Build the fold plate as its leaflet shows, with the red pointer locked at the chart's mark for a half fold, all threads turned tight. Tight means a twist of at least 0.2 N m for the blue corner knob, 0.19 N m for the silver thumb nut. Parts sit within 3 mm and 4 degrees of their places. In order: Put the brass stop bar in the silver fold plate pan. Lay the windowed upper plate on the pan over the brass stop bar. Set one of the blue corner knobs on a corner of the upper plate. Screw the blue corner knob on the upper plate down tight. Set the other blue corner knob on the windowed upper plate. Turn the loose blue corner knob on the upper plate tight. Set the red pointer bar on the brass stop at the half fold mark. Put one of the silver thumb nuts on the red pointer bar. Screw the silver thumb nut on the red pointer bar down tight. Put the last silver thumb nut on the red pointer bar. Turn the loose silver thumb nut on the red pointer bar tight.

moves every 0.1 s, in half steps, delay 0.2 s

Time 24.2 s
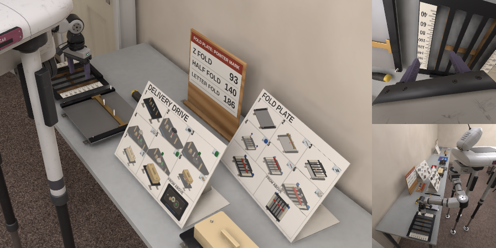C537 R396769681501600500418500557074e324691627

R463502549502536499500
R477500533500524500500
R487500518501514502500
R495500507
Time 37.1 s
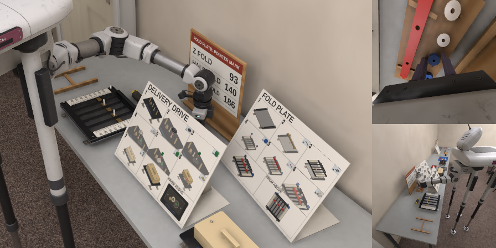C537 R523782602500600500529500596036e442705638

hold
hold
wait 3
R500488500e500502500
R500474500
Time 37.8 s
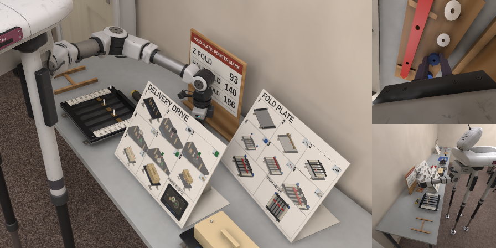C537 R523782602501600500529500596027e441705639

R498450501500498500500
R494432501501494502500
R483434502501478502500
R466452504500456500500
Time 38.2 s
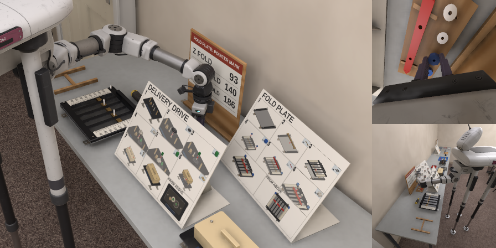C537 R522773602501600500527500596027e440701640

R450474508500434500500
R438490511500418500500
R430500513498408501500
R425504513498404501500e435512528
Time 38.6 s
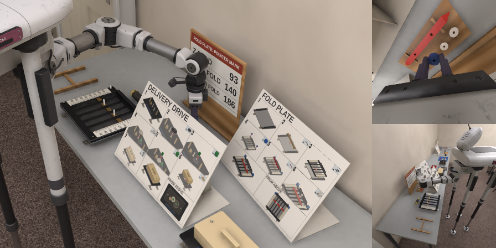C537 R515766603501600500492500600027e435698644

R425504513499402503500e432518525
R425504513501402502500
R425502513501400502500
R424504511500400500500
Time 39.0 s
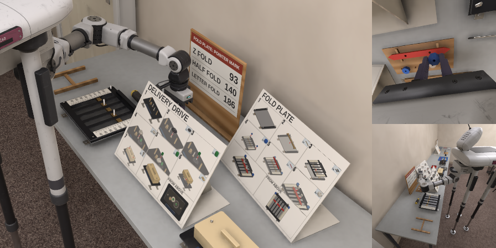C537 R499766606501600499430501571027e421700650

R424504511500402500500
R427504512498404501500
R433502511499410503500
R439502510499420503500e442518501
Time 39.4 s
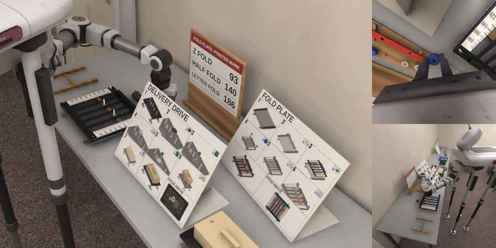C537 R482767609501600500400501499027e402704654

R452502507501438502500e448520500
R464502505500454500500e462516497
R479500502500470500500
R488500502500482500500
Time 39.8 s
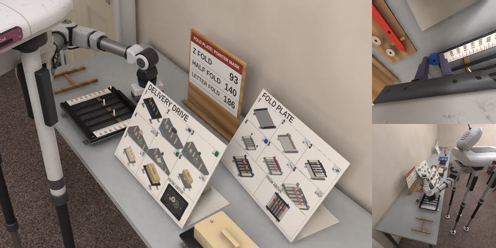C537 R472767611501600500410500457027e393707654

hold
R498500501
hold
hold
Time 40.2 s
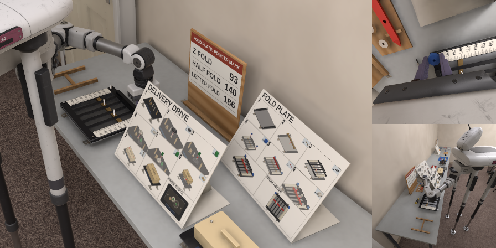C537 R470767611501600500415500447027e389708654

hold
R499502503
R497504504
R495506507
R495508507
R496508509
R495508507500498500500
